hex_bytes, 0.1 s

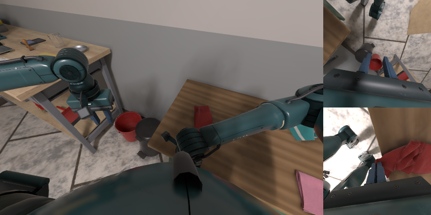R 80 479 144, 5 100 5, 51 -7 85, 3. L -205 347 258, 0 100 0, -99 0 -12, 34. Base. Camera 1294, 0 74 68, 100 0 0

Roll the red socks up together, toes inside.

7FD7D17FC800800800FFC800800800800800800B12800800800
